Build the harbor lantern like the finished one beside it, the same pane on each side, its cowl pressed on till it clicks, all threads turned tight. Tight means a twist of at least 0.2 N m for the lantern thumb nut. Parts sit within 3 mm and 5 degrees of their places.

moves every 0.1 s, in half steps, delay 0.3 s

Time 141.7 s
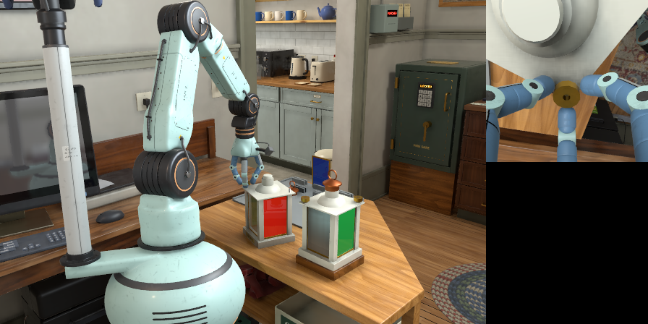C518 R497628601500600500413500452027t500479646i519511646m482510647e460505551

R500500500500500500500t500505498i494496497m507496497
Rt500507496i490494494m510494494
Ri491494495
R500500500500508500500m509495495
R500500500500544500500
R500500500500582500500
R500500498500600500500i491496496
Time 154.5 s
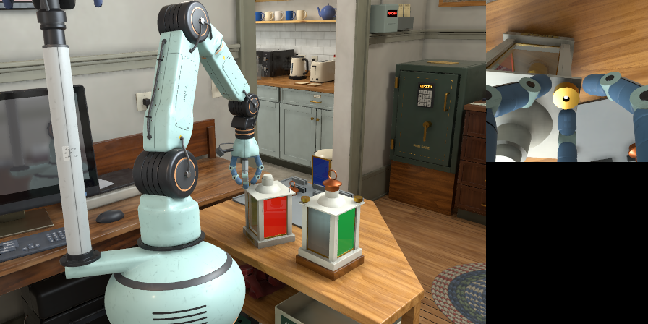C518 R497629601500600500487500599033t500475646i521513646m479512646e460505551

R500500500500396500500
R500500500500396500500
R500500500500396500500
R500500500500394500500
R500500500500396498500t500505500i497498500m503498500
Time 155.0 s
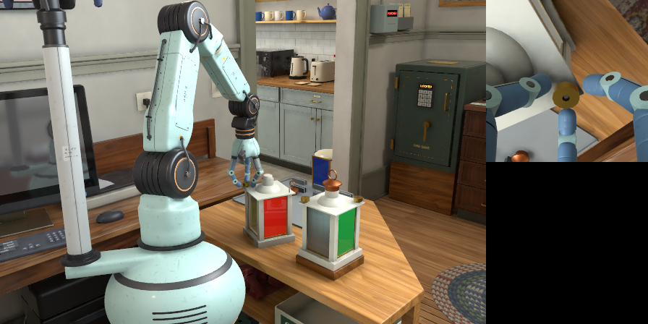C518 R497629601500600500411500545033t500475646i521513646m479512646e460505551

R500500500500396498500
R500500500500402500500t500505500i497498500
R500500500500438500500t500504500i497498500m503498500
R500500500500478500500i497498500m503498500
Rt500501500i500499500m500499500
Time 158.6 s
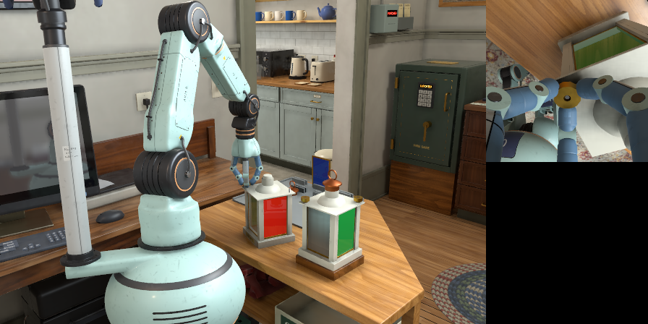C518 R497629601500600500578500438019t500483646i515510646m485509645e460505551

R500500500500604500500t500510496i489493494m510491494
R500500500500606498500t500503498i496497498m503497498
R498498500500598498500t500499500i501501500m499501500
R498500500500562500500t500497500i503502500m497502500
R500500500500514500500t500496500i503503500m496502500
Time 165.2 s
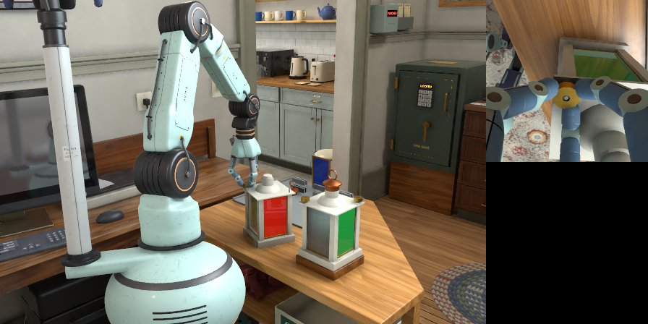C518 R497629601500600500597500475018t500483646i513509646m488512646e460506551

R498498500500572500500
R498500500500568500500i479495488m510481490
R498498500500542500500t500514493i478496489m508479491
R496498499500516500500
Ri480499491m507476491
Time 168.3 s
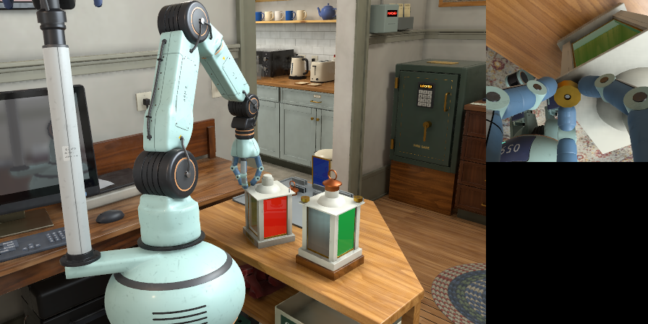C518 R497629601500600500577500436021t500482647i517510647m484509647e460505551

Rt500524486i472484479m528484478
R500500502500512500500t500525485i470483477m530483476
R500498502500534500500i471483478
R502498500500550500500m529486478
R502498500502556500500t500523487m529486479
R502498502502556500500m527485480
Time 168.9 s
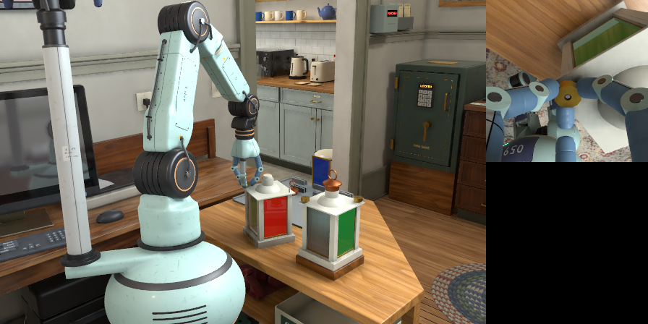C518 R497629601500600499569500428017t500484645i516508646m486506646e460505551

R504498501500556500500i467487478
R507498503500546500500i465490478m523482481
R506498501500524500500i463492477m520481482
Ri462494477m518480482
hold
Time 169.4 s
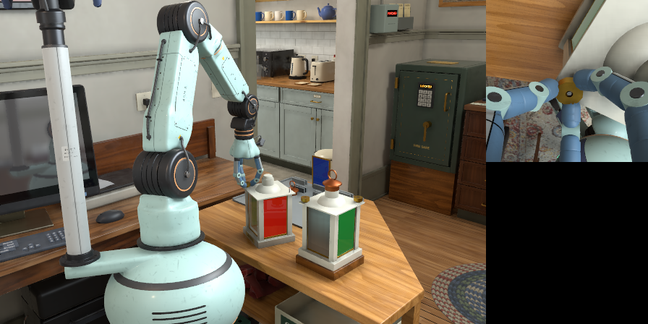C518 R496629601500600500532500405017t500484646i521502646m493509644e460505551

Rt501524486i463495478m520477481
Rt501524486i466495479m523476479
R500498498500514500500
R500498498500538500500t501523486i466496479m523475478
R500498498500542500500t501523487i465497479m523474479
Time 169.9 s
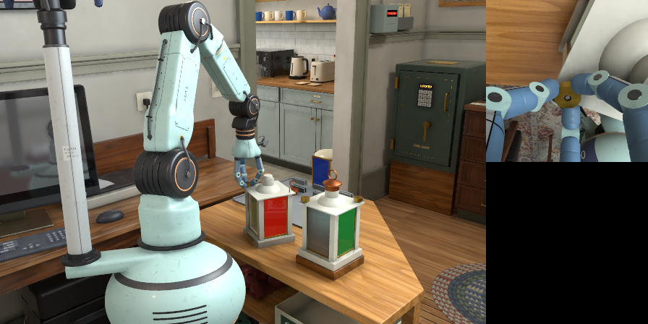C518 R497629601500600500526500403017t500484646i517503645m489511646e461506551

R500498498500524500500t501523487i464499479m522472479
Rt501523487i464500479m520470478
hold
Rt501522487i464502479m520468478
Rt501522487i463503479m520468477
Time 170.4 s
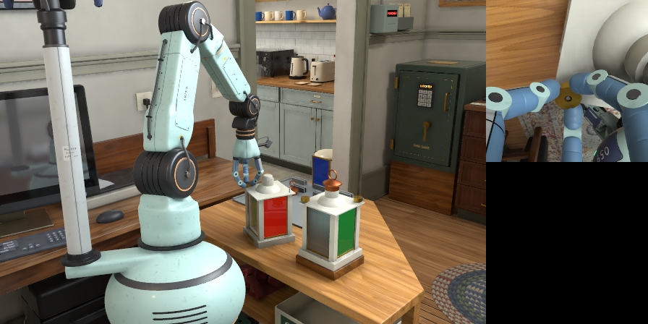C518 R497629601500600500504500400017t500485645i517502645m490513646e461506551

R499498496500516500500t502522487m519467477
R497498496500538500500t502523487i463504479m519466477
R498498498500542498500t502523487i463505479
R498498498500524498500t502523487m519465476
Rt502523487m518465476
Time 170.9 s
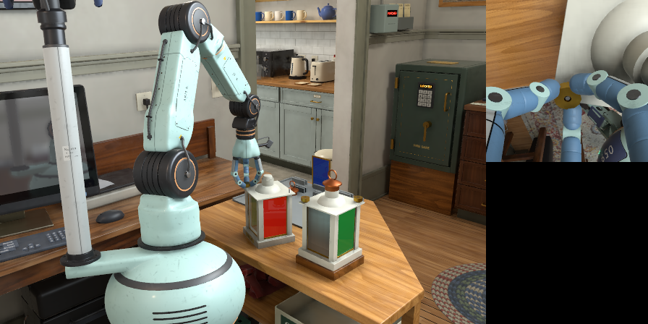C518 R497629601499600500497500400017t500484645i516502645m489512646e461506551

R500498498500504500500t502523486
Rt502523486
Rt501512494i479501491m513481489
Rt500500501i500499500m501500500
Rt500498500i502501500m499501500
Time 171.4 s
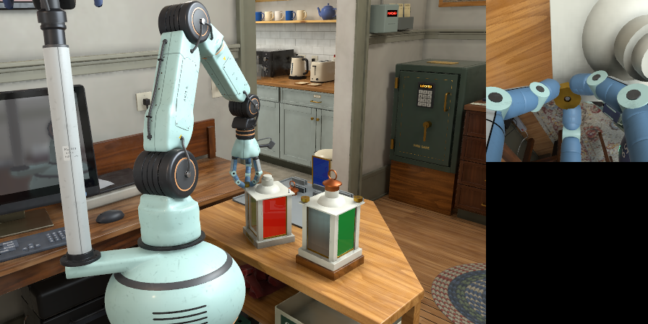C518 R497629601500600500483500401017t500484645i516502645m488512646e461506551

Rt500496500i503503500m496501500
R500500498t500494499i504506500m492501500
Rt500493500i505508501m491500500
Rt500496500i502508501m494499500
hold
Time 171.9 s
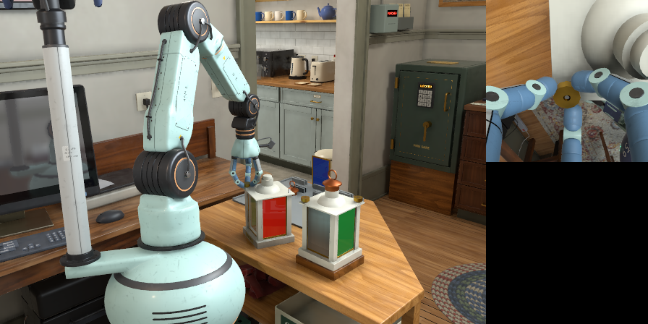C518 R497629601500600500482500402024t500480646i520503645m486514646e460505551

R500492500
R500476500i499501500
R500462500500498500500t500493500i506504500m493503500
R502458500502494498500
R507452493501484496500
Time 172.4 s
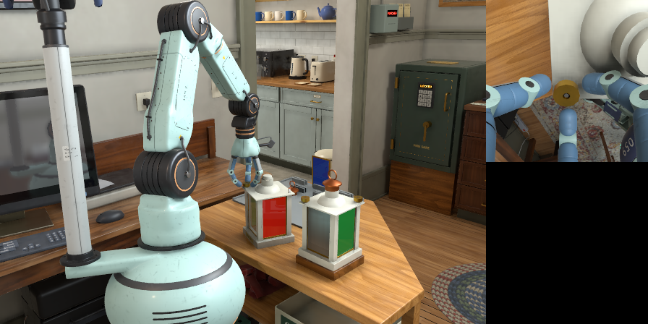C518 R497627601500600500482500402034t500475646i522512646m479513646e459505550

R517444483501472492500i503502500
R533438468502458486500
R549438453501444482500
R558446446501438480500
R560454446498436476500
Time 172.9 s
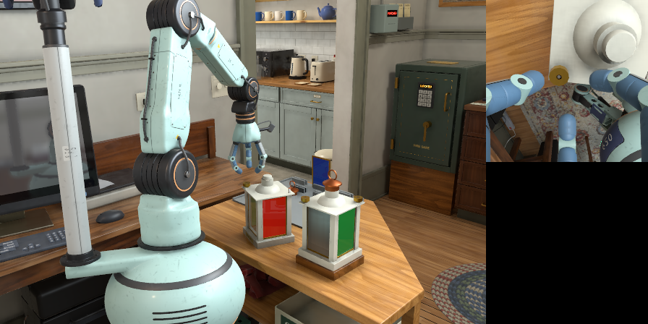C518 R500614598505600502498502400048t500468646i528516646m473516646e455502542

R560464446494436475500
R560468446492436475500
R560472446490436473500
R560472446487436472500
R560474446485438470500
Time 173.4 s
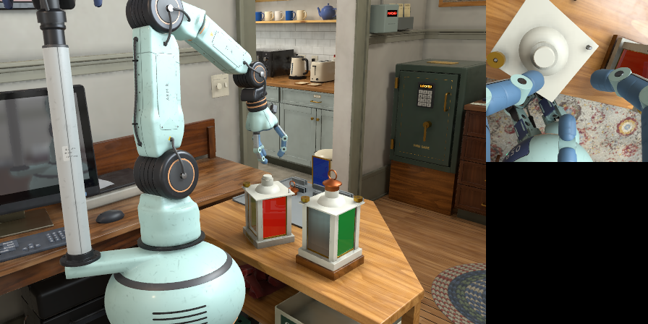C518 R518601582524597510558494419048t500468646i528516646m472516646e445498527

R562474445483440468500
R565472441481440469500
R568470436479442469500
R565470439479448471500
R558470446480458475500
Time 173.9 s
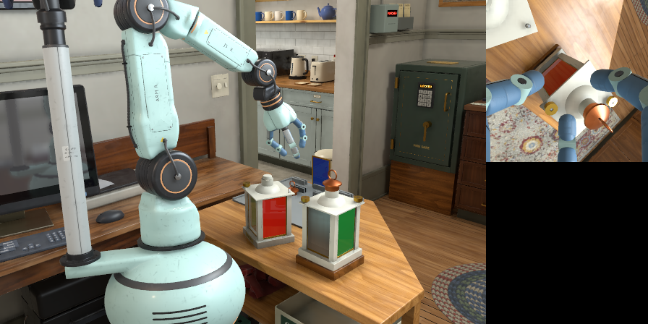C518 R535593568542589517587465465048t500468646i528516646m472516646e439498524

R548474458483470481500
R534482470488480486500
R519488483495490493500
R509494492497496496500
hold
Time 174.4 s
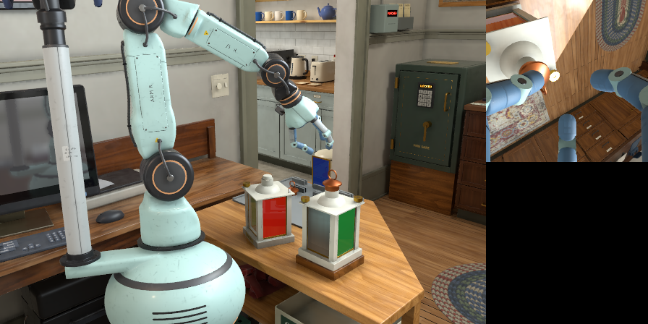C518 R550585555553582520584446502048t500468646i528516646m472516646e439498526

R500502500500500500500
hold
hold
B499500501
B495500504
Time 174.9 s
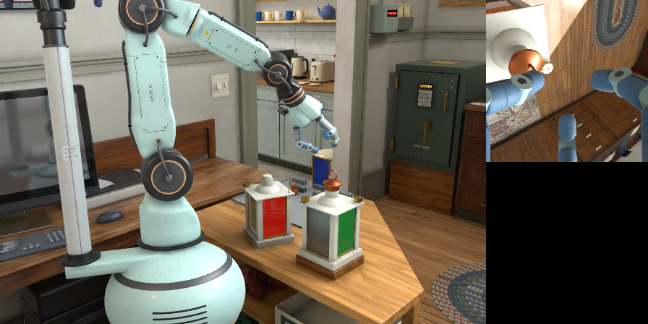C518 R551585554554582521583444504048t500468646i528516646m472516646e439498526

B489500509
R500500498 B482500514
B476500519
B471500523
B466500527
B461500531
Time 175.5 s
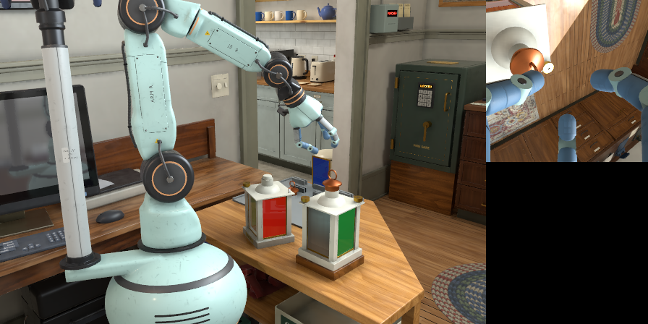C518 R551585552553582522583444507048t500468646i528516646m472516646e440498518

B456499535
B451499539
B447499542
B443498546
B439498549
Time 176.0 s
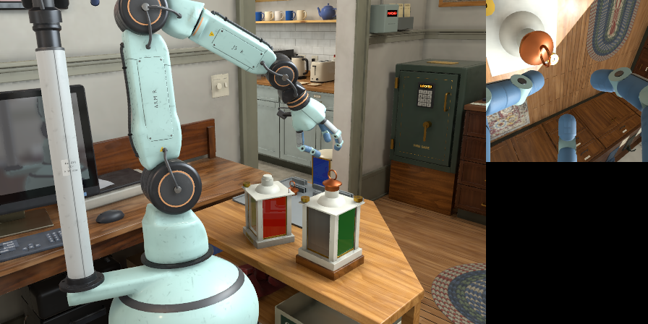C518 R551585545551582527582444515048t500468646i528516646m472516646e444498502

B436498551
B433497554
B431497556
B429497557
B427497558
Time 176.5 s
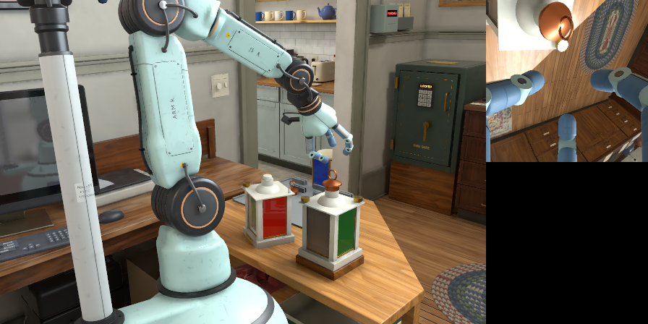C518 R554585531544582536577444531048t500468646i528516646m472516646e460498465

B425497560
B426497559
B425497560
B427497559
B428497558
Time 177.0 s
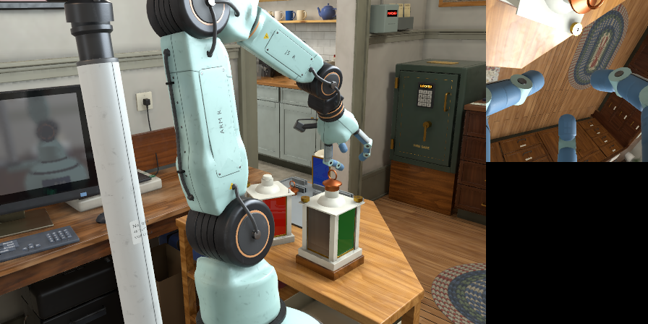C518 R560585517536582544570444545048t500468646i528516646m472516646e478498438

B429497557
B430497556
B432498555
B436498552
B438498549
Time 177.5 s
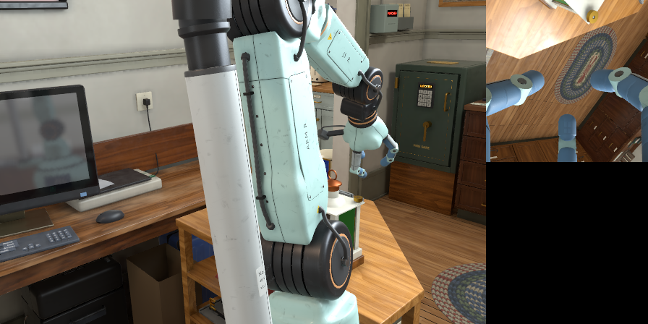C518 R570585504525582552557444561048t500468646i528516646m472516646e513498404

B442498546
B447499543
B451499540
B455499536
B461499531
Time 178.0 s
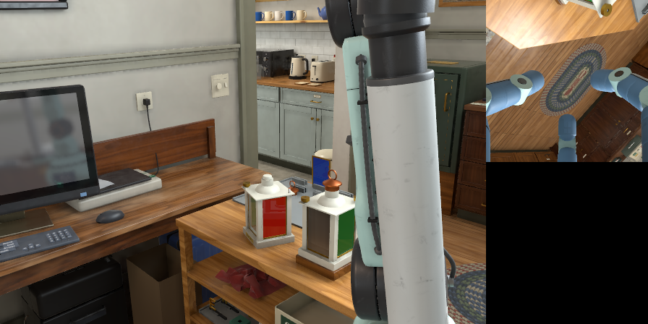C518 R580585495515582555546444570048t500468646i528516646m472516646e537498389

B466500528
B472500523
B476500519
B482500514
B488500510
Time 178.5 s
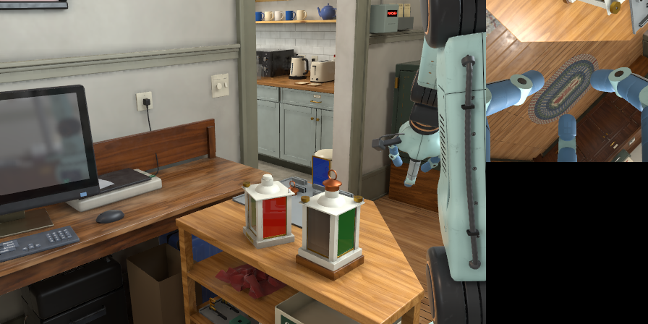C518 R588585490507582557535445575048t500468646i528516646m472516646e562498378

B494500505
B497500502
B496498503
B493496507
B488494511
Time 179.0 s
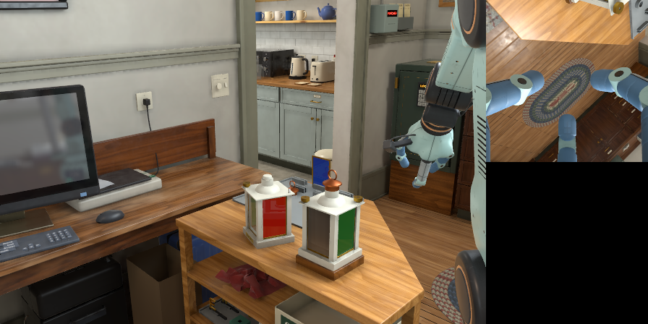C518 R591585489505582557532445577048t500468646i528516646m472516646e567498376

B484493515
B480491519
B476489523
B473487526
B469485530
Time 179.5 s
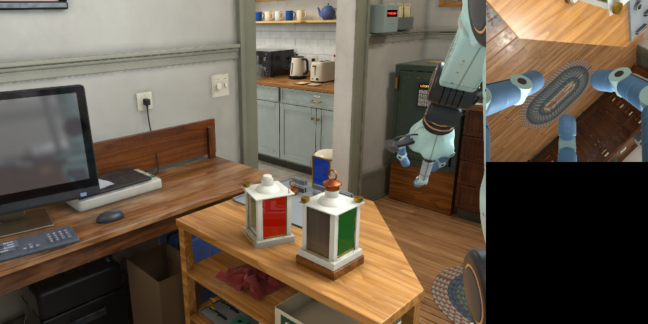C518 R593585491503582557529444578048t500468646i528516646m472516646e575498378

B466483533
B463482535
B460480539
B457478542
B454476545
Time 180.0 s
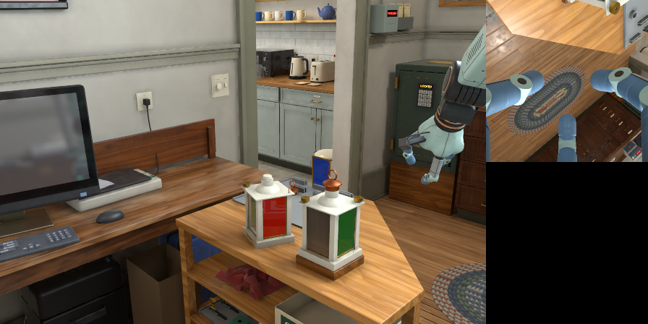C518 R598585496497582557521444580048t500468646i528516646m472516646e594498382

B451475548
B448474551
B446473552
B444471555
B441469557
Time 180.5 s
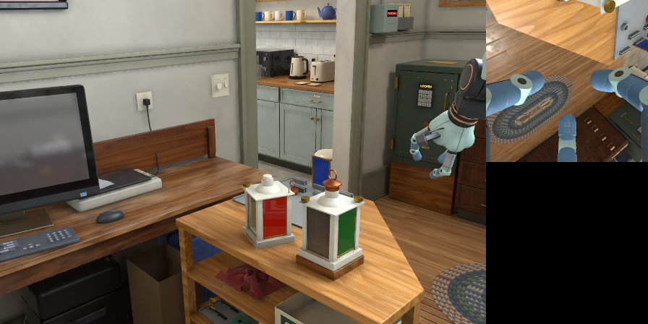C518 R606585505487582556507444583048t500468646i528516646m472516646e621498392

B440468558
B438467561
B437467563
B436466563
B435466564
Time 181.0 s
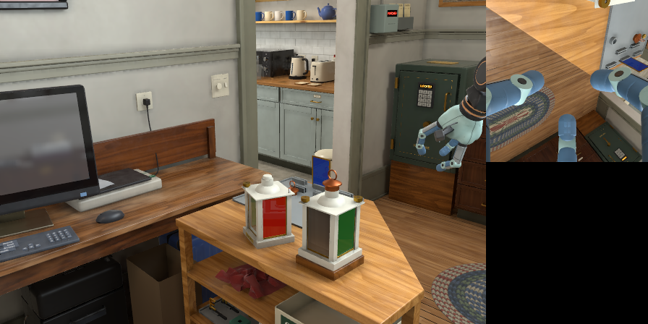C518 R613585519476582552489444582048t500468646i528516646m472516646e652498412

B433465565
B434465565
B434464565
B434464565
B432464567
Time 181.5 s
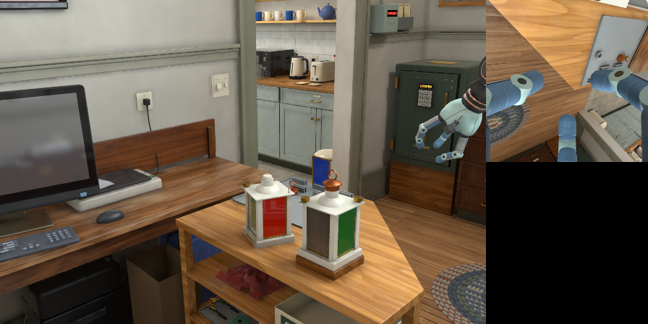C518 R617585535464582545470444577048t500468646i528516646m472516646e681498442

B433465566
B433465565
B435466564
B436466564
B437467562
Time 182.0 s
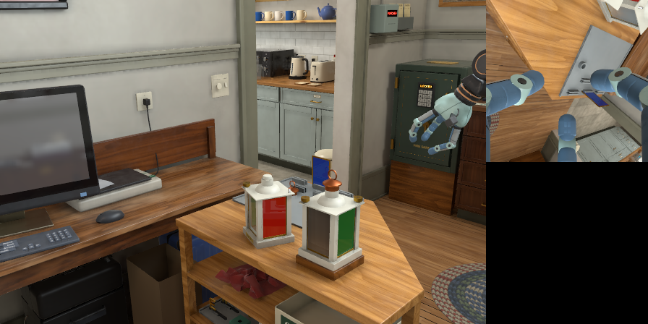C518 R617585553454582534452444568048t500468646i528516646m472516646e702498478

B438468560
B439468559
B441469558
B443470556
B445471554
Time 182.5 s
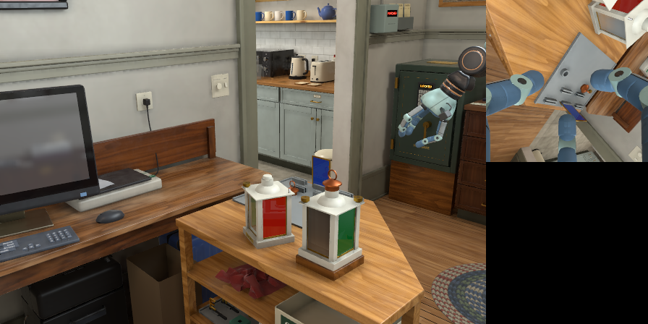C518 R613585567448582524438444556048t500468646i528516646m472516646e712498508

B447473552
B449474550
B453476546
B456478543
B458480540
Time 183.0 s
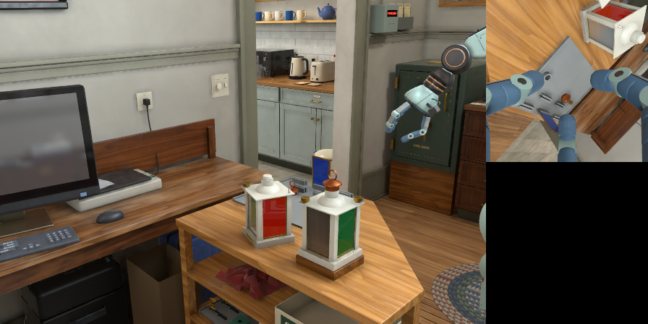C518 R607585581444582512428444542048t500468646i528516646m472516646e715498543

B461481537
B464482534
B468484531
B471486528
B475488524
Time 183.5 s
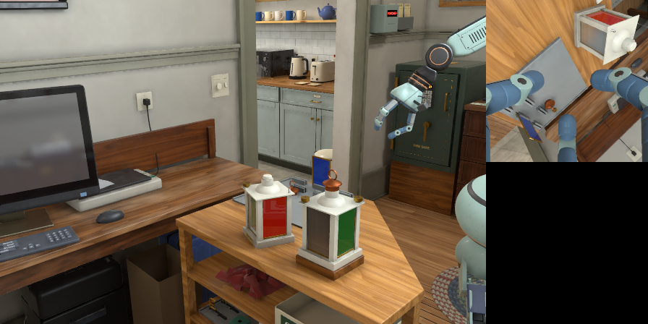C518 R600585591443582502422444529048t500468646i528516646m472516646e713498575

B479490520
B483492517
B486493514
B490495510
B494497506
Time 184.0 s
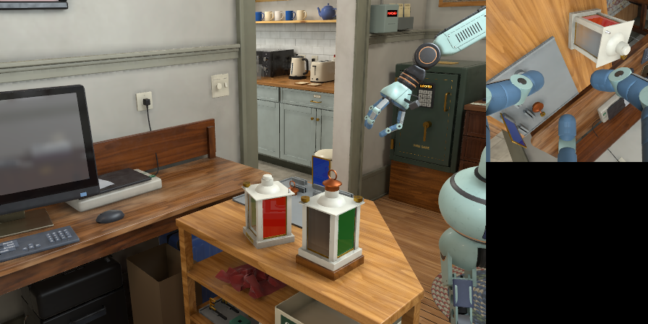C518 R595585596443582497420445521048t500468646i528516646m472516646e709498589

hold
hold
hold
hold
hold
